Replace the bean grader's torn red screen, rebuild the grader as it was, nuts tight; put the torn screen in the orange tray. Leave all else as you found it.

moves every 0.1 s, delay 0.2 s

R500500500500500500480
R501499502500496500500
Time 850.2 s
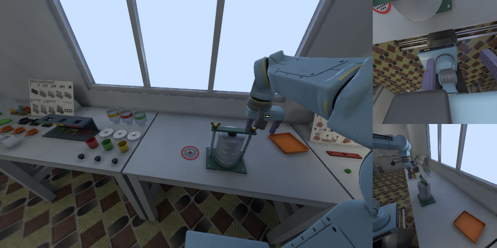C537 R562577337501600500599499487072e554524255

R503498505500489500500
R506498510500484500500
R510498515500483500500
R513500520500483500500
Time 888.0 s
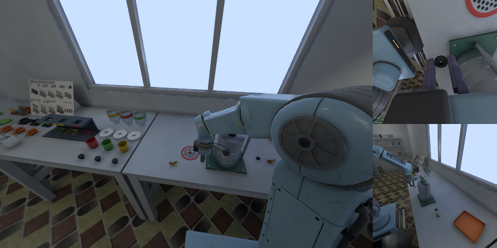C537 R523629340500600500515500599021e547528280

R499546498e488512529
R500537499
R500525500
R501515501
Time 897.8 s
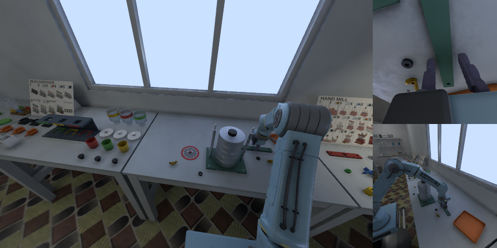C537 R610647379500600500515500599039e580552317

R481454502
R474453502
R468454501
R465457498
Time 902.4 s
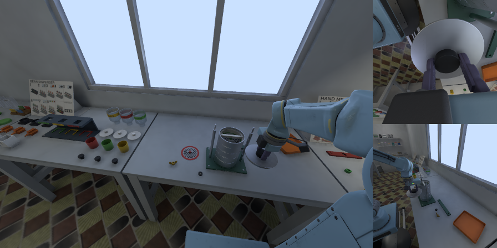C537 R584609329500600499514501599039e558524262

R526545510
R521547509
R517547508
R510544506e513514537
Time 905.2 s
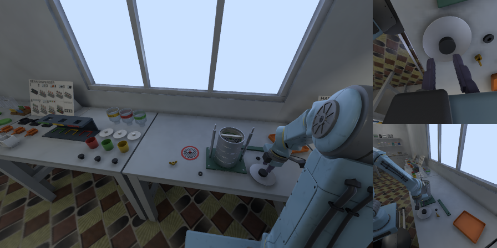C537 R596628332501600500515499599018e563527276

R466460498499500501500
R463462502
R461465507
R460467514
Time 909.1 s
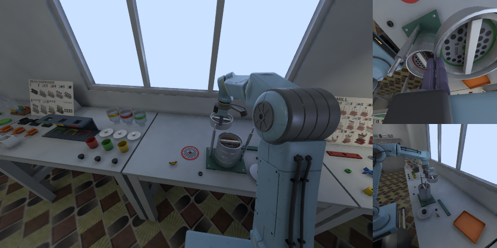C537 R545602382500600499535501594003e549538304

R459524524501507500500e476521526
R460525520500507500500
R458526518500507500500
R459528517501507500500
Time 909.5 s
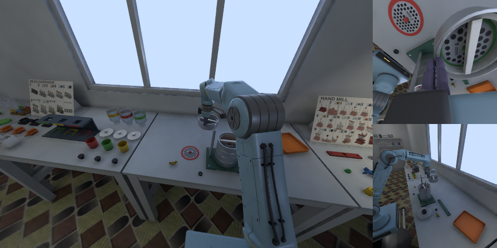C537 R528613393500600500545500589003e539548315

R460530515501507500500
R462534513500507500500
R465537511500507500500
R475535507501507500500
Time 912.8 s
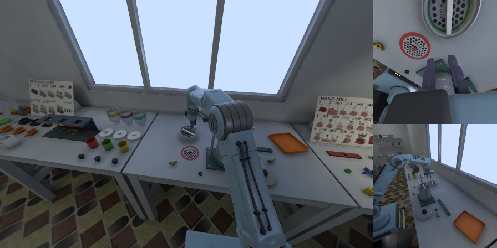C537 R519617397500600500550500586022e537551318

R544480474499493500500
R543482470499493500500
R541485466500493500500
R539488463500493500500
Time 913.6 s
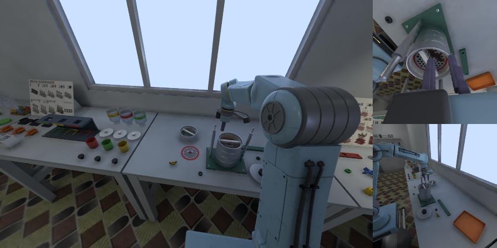C537 R555605368499600500530500595022e554531290

R508521487499495500500
R503520495
R501517500500500500500
R500512501
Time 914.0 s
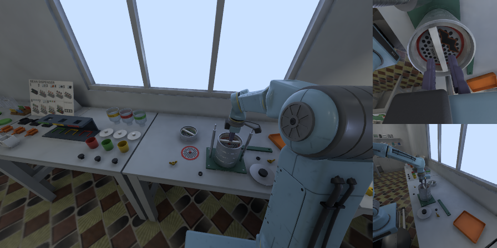C537 R559613361500600500523500597022e556530286

R500506501
R500503501
hold
hold
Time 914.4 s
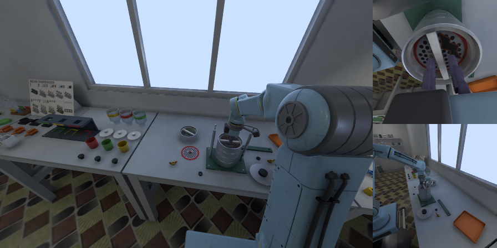C537 R560616361500600500523500597022e556530287

R500500502
R500500503500500500478
hold
hold
hold
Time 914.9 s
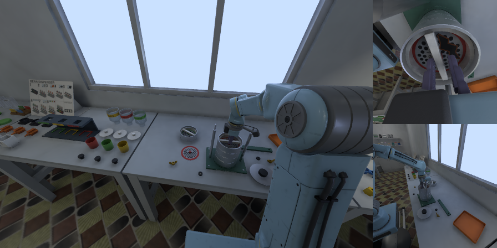C537 R560617362500600500523500597015e556531288

R501498500
R501492500
R500485500
R500477500
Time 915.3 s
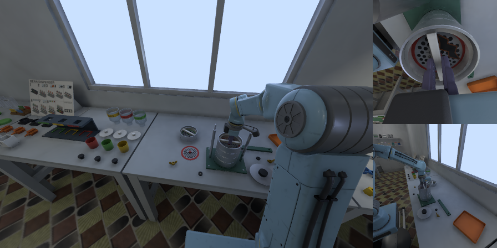C537 R560616362500600500523500597011e556530287

R500472502
R503471508
R508474516500499500500
R516485528500498500500
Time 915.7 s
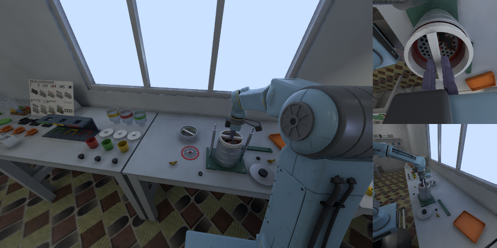C537 R560606362500600500523500597011e556529285

R522496538
R527508541500499500500
R531514539500499500500e510522540
R533518536e511523538
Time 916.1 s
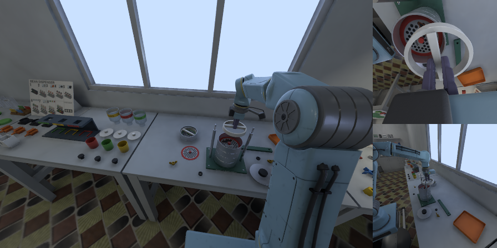C537 R567600375500600500521500598011e559535298

R533522533500499500500
R536525529501498500500
R536527526
R537529523501499500500
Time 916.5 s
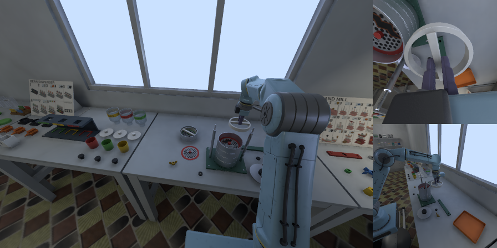C537 R584610392500600499519501598011e565546313

R537532520500499500500
R536533516500499500500
R534535513
R533538511501499500500
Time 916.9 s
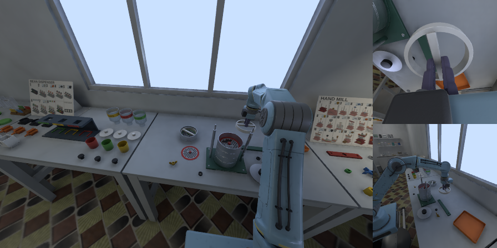C537 R598622400500600499518501598011e575558324

R530541508
R521540505500499499500
R512536503500498499500
R505528502
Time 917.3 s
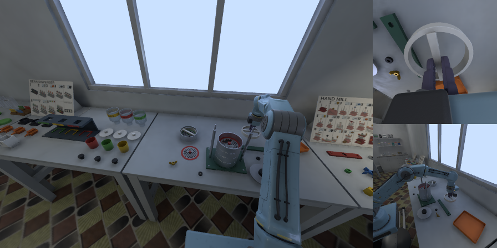C537 R611639404500600500517500599011e583569331

R502518500
R500508499
hold
R500502500
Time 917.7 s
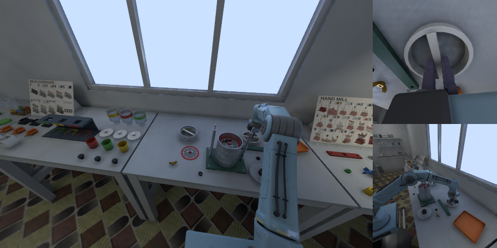C537 R614649405500600500515500599011e585572333

hold
R500500500
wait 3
R500500500500500500511
hold
hold
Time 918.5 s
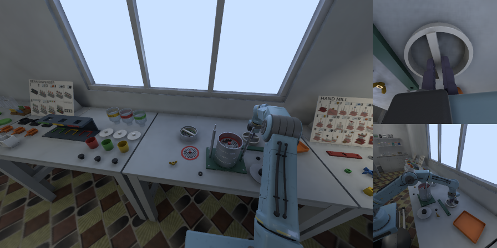C537 R614649404500600500515500599015e585572333

hold
hold
R500498499
R499495497
R499490497
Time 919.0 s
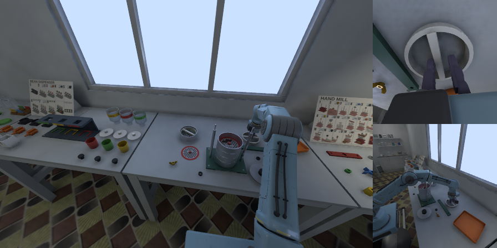C537 R614649404500600500515500599022e585572332

R500485499500501501500
R500480500500507502500
R498475500501514503500
R495471498501518504500
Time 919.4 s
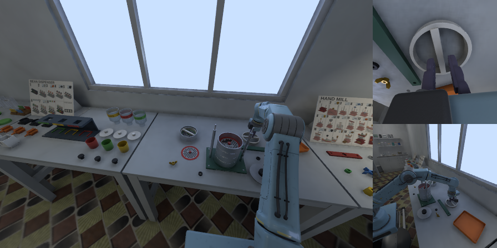C537 R613643404499600500519500598022e584569331

R493468496501519505500
R490467494501519504500
R487467492502518504500
R484469490502518504500
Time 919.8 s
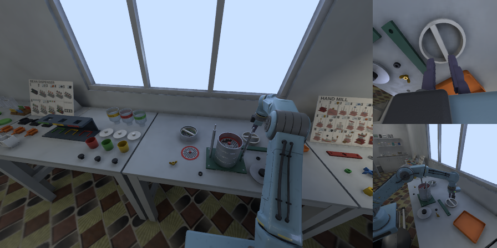C537 R610629402493600503546500589022e582563327

R483471488502519504500
R480473487503519504500
R479475485503519503500
R477477484503519503500
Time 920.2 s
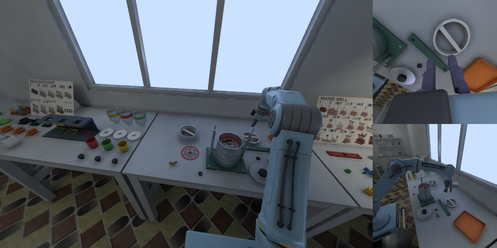C537 R603616397489599510569500573022e577552318

R476479484503519503500
R475481483504519503500
R474483482504519502500
R473485481504519502500
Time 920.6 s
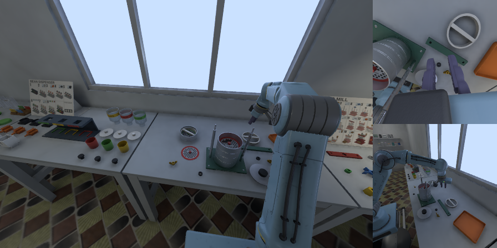C537 R593607390489598519587500550022e568541306

R474487482503518502500
R473489481503519502500
R473491481504519501500
R473494480504518500500
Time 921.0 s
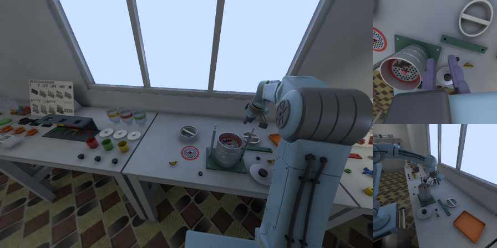C537 R581601382493596527597500523022e560533293

R472496479504519500500
R473500480504519500500
R473503480504519500500
R475508481504519499500
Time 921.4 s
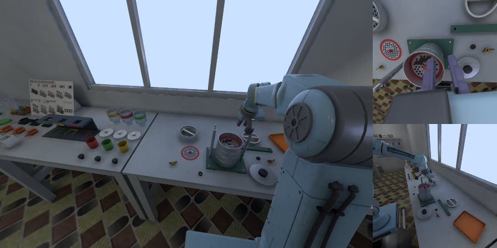C537 R569600373502594535600500495022e553527279

R477513483504519499500
R483519487504520499500
R491523492504519499500
R496526496503513499500
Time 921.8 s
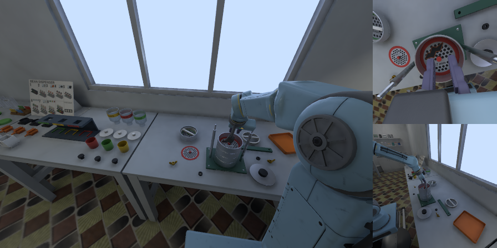C537 R559605366514591539595500467022e551526271

R499529499
R500525500
R501519500
R500510499
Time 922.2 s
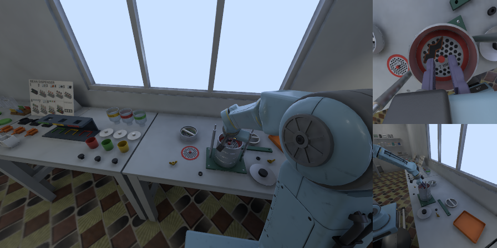C537 R558616365519590540590500457022e548527276

hold
hold
hold
R502500500
R503500499500500500478
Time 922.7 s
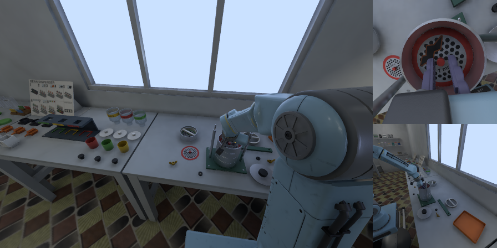C537 R558619365519590540590500457022e547527277

hold
R501500499
hold
R500499500
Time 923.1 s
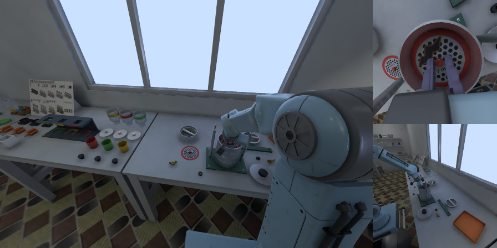C537 R559619365519590540590500457013e548527277

R500493500
R500485500
R500476500
R500470502
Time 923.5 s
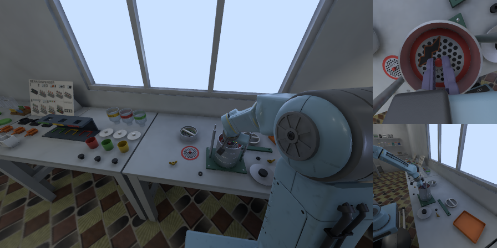C537 R559617365519590540590500457012e548527275

R502469510
R506471521500501500500
R515478532
R524485538500501500500
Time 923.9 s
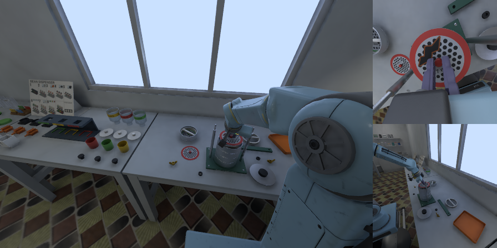C537 R560604368519590540590500457012e549526273

R534491538500502500500
R540495532
R546498527
R548501522501501500500
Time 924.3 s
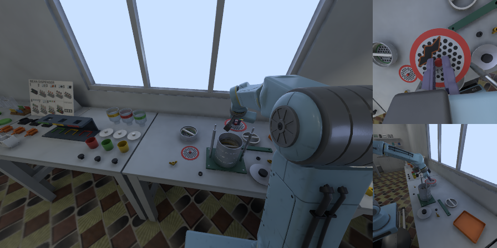C537 R572598383520590539589500455012e550530287

R549503517
R550504514500501500500
R551505511500502500500e518512522
R552506509
